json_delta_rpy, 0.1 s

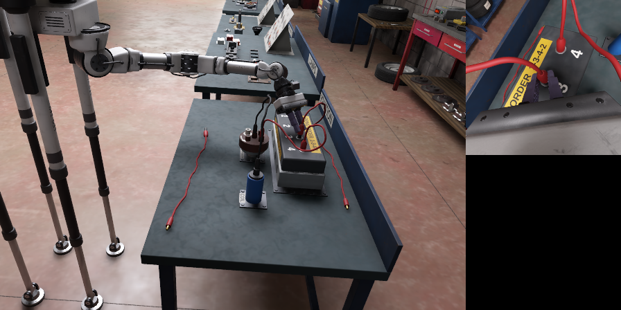R 965 -41 936, 41 -58 -70, -82 -58 0, 18. Base. Camera 732 -1163 1502, 0 85 -53, 100 4 6

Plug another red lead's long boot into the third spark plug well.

{"arm": {"position": {"x": 0.6, "y": 0.0, "z": -5.4}, "rotation": {"roll": 0.1, "pitch": 0.1, "yaw": 0.1}, "grip": 0.00}}
